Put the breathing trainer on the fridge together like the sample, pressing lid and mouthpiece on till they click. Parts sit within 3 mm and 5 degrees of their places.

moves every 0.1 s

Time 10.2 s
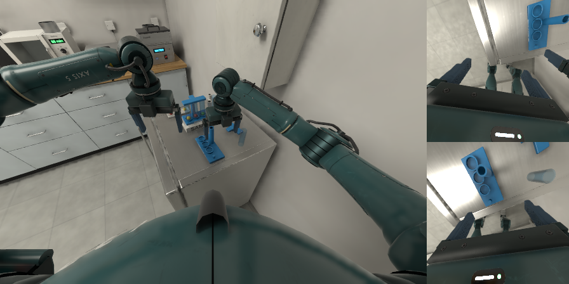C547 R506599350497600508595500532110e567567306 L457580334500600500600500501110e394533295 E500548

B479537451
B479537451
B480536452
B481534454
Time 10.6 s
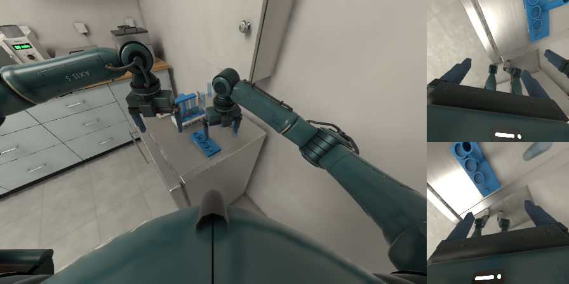C547 R506599350498600508595500532110e567567306 L457580334500600500600500501110e394533295 E500548

B483530459
B486526465
B488520472
B491514480
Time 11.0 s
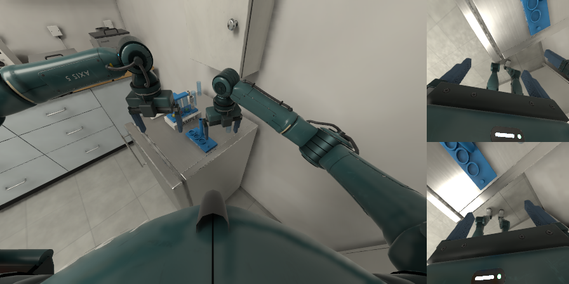C547 R506599350498600508595500532110e568567306 L457580334500600500600500501110e394533295 E500548

B495508489
B497504493
B492506488
B481514474
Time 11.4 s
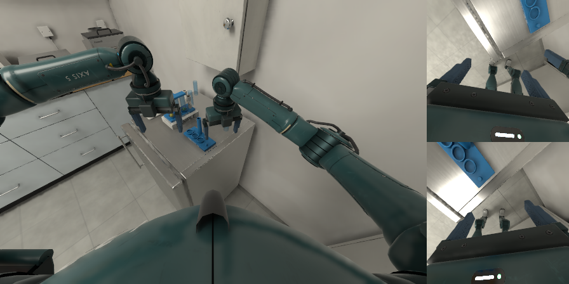C547 R506599350498600508595500532110e567567306 L457580334500600500600500501110e394533294 E500548

B470522460
B462529448
B457534441
B455536436
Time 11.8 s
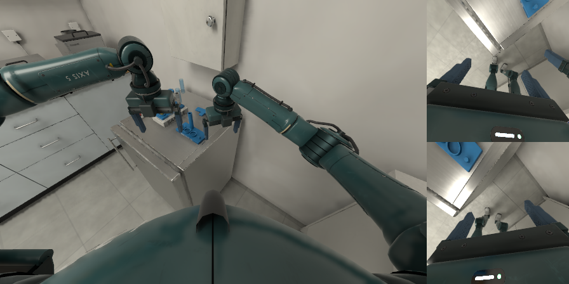C547 R506599350497600508595500532110e567567306 L457580334500600500600500501110e394533295 E500548

B455536436
B458534440
B463529447
B470523457
